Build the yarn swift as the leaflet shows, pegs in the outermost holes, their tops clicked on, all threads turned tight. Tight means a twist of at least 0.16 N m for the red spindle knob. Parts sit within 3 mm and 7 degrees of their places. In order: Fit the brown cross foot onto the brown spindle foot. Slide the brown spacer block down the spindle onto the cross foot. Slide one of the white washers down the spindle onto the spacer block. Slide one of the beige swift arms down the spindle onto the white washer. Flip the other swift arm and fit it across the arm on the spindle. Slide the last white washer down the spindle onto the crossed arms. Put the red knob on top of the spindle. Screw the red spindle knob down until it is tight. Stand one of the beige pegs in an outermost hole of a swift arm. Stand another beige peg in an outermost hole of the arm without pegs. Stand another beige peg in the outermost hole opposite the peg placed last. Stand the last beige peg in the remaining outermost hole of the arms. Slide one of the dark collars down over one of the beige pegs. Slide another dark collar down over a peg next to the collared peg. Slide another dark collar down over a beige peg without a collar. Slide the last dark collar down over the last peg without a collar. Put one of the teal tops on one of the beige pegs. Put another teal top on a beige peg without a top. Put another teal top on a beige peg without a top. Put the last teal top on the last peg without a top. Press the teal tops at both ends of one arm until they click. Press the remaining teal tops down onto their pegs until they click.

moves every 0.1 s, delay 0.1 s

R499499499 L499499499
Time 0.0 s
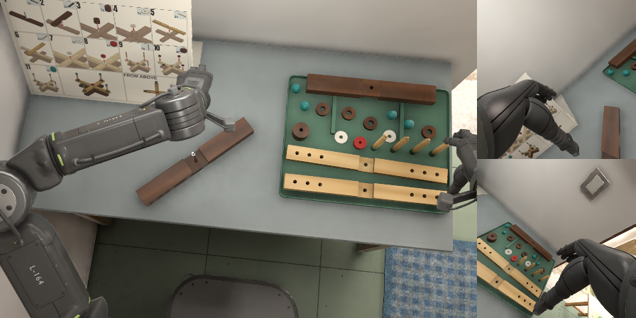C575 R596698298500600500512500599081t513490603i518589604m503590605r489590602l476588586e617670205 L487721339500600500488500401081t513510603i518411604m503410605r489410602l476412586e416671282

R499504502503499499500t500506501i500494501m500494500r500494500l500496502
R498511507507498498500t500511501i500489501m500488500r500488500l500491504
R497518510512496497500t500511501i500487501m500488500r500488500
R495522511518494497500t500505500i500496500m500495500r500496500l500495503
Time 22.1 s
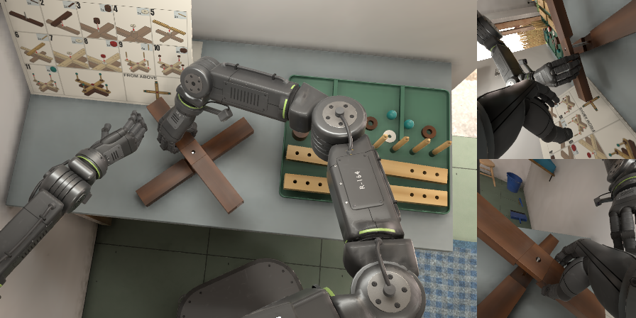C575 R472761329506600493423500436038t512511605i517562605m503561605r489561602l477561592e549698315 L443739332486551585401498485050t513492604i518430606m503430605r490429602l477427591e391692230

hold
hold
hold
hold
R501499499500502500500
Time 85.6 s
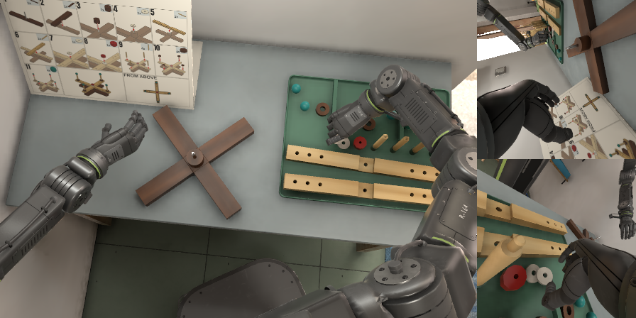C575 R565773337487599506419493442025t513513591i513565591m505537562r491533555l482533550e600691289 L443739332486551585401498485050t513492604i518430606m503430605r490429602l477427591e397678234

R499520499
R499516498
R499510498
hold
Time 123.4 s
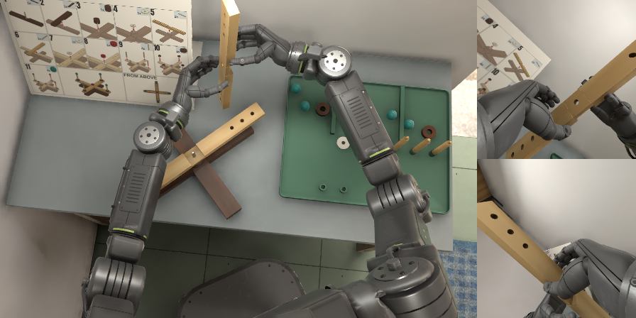C575 R501708360406500465465500594030t513517604i518560605m503560605r490560602l477556592e577711283 L495728357593508535535498406046t513488605i518430606m503430605r490429602l476427591e451709248

Lt500501500
L500499498501500500500
hold
hold
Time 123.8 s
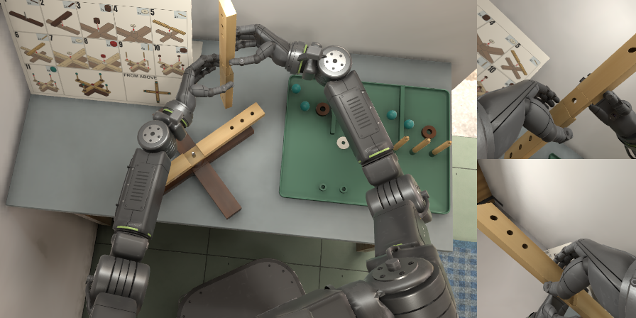C575 R501708360406500465465500594030t513517604i518560605m503560605r490560602l477556592e577711283 L497728358593508535535498406050t513492605i518429606m503429605r490429602l476427591e453709249

hold
hold
Lt500495500i500504500m500505500r500505500l500506500
hold
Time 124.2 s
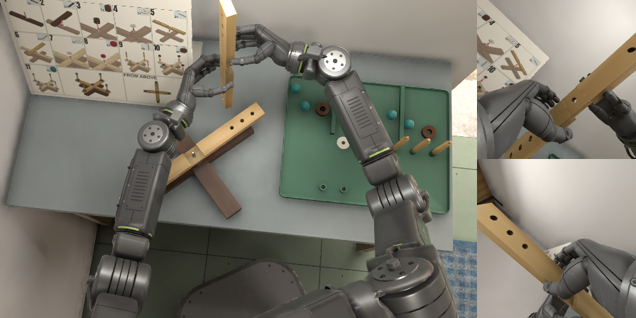C575 R501708360406500465465500594030t513517604i518560605m503560605r490560602l477556592e577711283 L497728357593508535535499406050t513492605i518429606m503429605r490429602l476427591e453709248

Li500504500m500505500r500505500l500506500
Lt500496500i500505500m500505500r500505500l500506500
Lt500496500i500505500m500505500r500505500l500506500
Lt500496500i500506500m500505500r500505500l500506500
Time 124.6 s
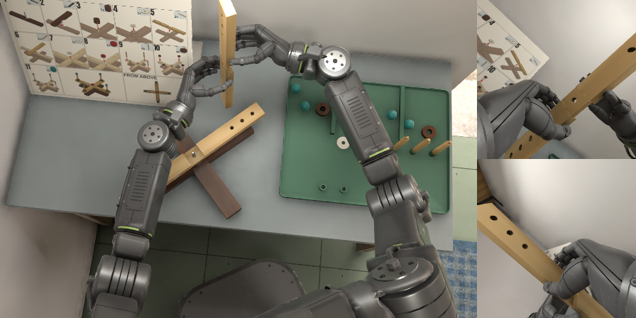C575 R501708360406500465465500594030t513517604i518560605m503560605r490560602l477556592e577711283 L497728357593508535535499406038t513486605i518435606m503436605r490436602l476436592e453709248

Lt500496500i500506500m500505500r500505500l500506500
Lt499500500i500506500m500500499r500505500l500506500
Lt500493499i500503499m500501499r500503500l501502500
Lt501481496i500508498m500504499r500502499
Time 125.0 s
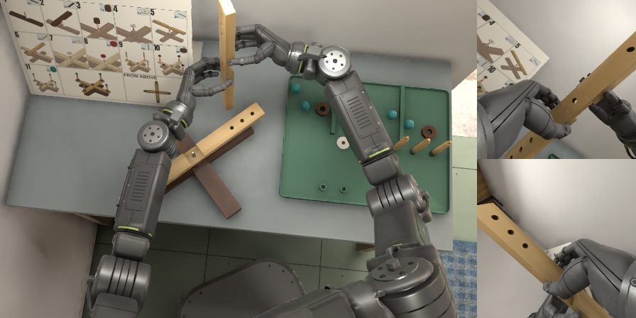C575 R501708360406500465465501594030t513517604i518560605m503560604r490560602l477556592e577711283 L497728357593508535535499406034t513486605i518440606m503439605r490441603l476444592e453709248

Lt502470491i500513496m500507499r500504499
Lt502469490i499515496m500507498
Lt503469489i499517495m500509497l500501500
Ll500502500
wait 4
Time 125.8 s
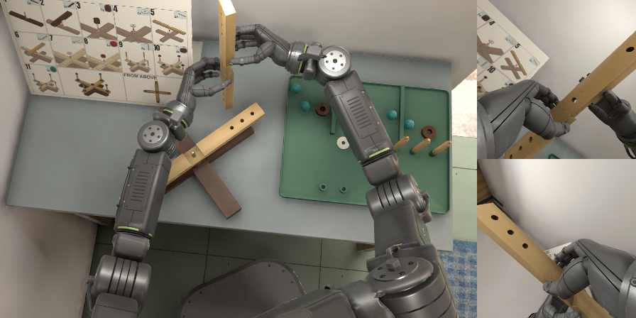C575 R501708360406500465465501594030t513517604i518560605m503560605r490560602l477556592e577711283 L497728357593508535535499406030t513483604i517440605m503440605r489440603l477445592e453709248

hold
L499498498
hold
hold
Rm501492498
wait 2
Rt501515497i499491499m500496499r500498500
Rt499500500i500499500m499500500r500499500
Rt500499500i500501500m500501500r500501500l500501500
Rt500499500i500501500m500501500r500502500l500502500
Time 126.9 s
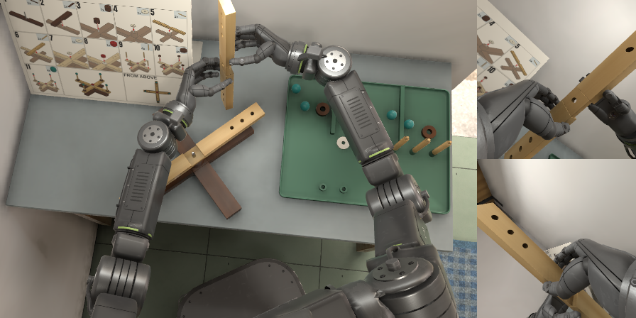C575 R501708360406500465465501594032t513516604i517561606m503561605r490560602l477556592e577711283 L497728357593508535535499406030t513483604i517440605m503440605r489440603l477445592e453709248

Rt500499500i500502500m500502500r500503500l500503500
Rt500498500i500502500m500503500r500503500l500504500
Rt500492500i500508500m500509500r500508500l500513500
Rt500490500i500513499m500511500r500511500l500515500
Ri500509499m500508500 Lt501470490m501510497r501505498
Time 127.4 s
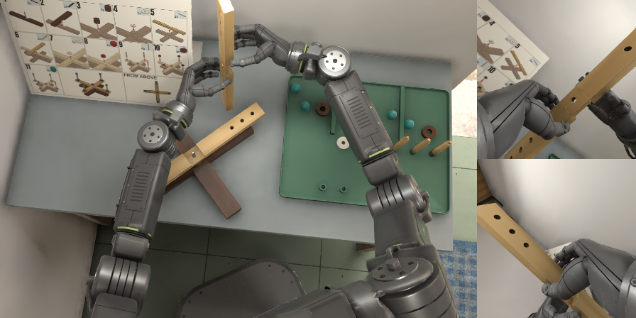C575 R501708360406500465465500594041t513512604i517566606m503566605r490565602l477563592e577711283 L497728357593508535535499406030t513483604i517440605m503440605r489440603l477445592e453709248

Rt499496500
Ri500499500r499501500
Ri500499500
R506499501l500501500 L498499497499501501500r500503499
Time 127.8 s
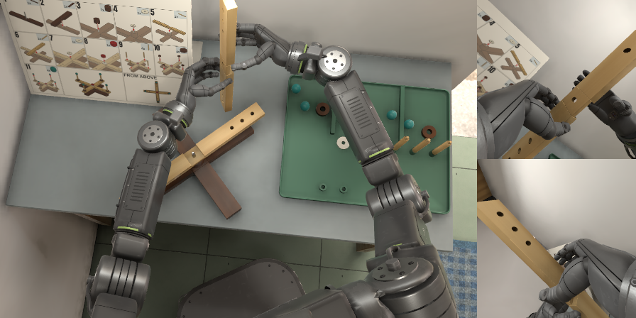C575 R501708360406500465465500594057t513505605i517574605m503574605r490574602l477574592e577711283 L497728357593508535535499406030t514483605i517440605m503440605r490441602l477445592e453709248

R518499505 L497500496498504504500e483493505
R533503507501500498500l500501500 L494501494497508509500e473488509
R545510503504500494500l500501500 L492503492497512513500e467483512
R547519493507500489500 L490505490496515516500
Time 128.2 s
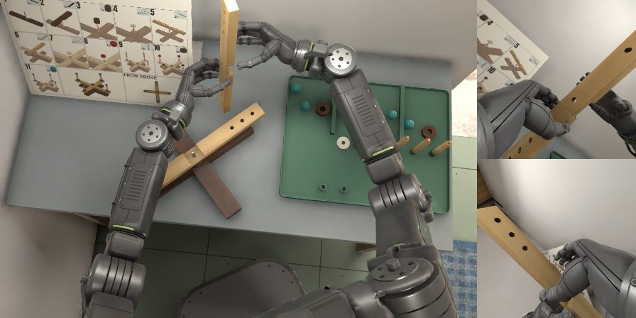C575 R505708361406501465465500594056t512504605i517573605m503574605r489574602l477575592e578710283 L496728357594511532532498405030t513483605i517440605m503440605r489440602l477445592e449708249

R539528478510501484500 L489506488496516518500
R529535466512501481500 L489506487497517519500
R522539458513501479500 L488506487498517519500
R519540456514501478500 L488506488499517519500
